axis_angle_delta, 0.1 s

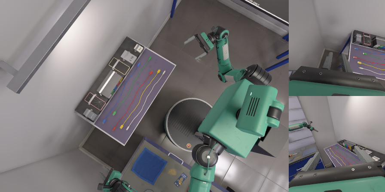R 440 -220 1177, 40 92 -7, 92 -40 -2, 110. L 438 657 1158, 70 10 -71, 15 -99 0, 28. Base. Camera 393 316 2238, 10 -13 -99, -81 -59 -1

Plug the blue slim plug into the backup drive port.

right position: 0.0 -0.4 -0.1; rotation: 1.00 0.00 0.02 0.2
left position: 0.0 -0.4 0.2; rotation: 0.60 -0.80 0.05 0.4
base: 0.8 -3.0 -0.5
